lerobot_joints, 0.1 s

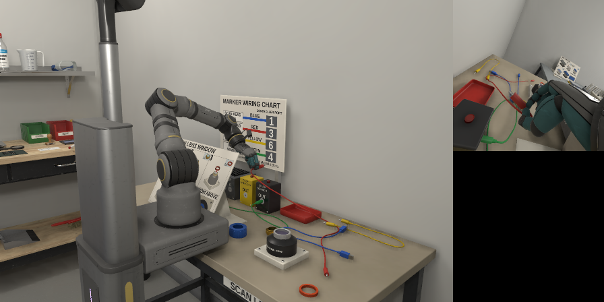R joints -81 47 -69 100 -2 75 128, 437 64 180, 22 -21 -95, -32 -94 14, 0, tips 15 32 90, 16 44 91, 5 37 53. Torso joints 595. Base. Camera -480 -872 531, 62 75 -21, 77 -64 0
{"j1.pos": -81.2, "j2.pos": 46.8, "j3.pos": -69.0, "j4.pos": 100.0, "j5.pos": -2.3, "j6.pos": 74.9, "j7.pos": 128.1, "grip.pos": 0, "thumb_x.pos": 15.2, "thumb_y.pos": 32.1, "thumb_z.pos": 90.3, "index_x.pos": 16.0, "index_y.pos": 44.3, "index_z.pos": 91.3, "middle_x.pos": 5.4, "middle_y.pos": 37.5, "middle_z.pos": 53.3, "t1.pos": 595.2, "forward.pos": 0.0, "left.pos": 0.0, "turn_left.pos": 0.0}

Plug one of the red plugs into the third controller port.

{"j1.pos": -81.2, "j2.pos": 46.9, "j3.pos": -69.0, "j4.pos": 100.0, "j5.pos": -2.3, "j6.pos": 74.9, "j7.pos": 128.1, "grip.pos": 0, "thumb_x.pos": 17.8, "thumb_y.pos": 50.4, "thumb_z.pos": 77.6, "index_x.pos": 20.0, "index_y.pos": 27.2, "index_z.pos": 77.8, "middle_x.pos": 5.4, "middle_y.pos": 37.6, "middle_z.pos": 53.3, "t1.pos": 595.3, "forward.pos": -1.8, "left.pos": 50.6, "turn_left.pos": 0.0}
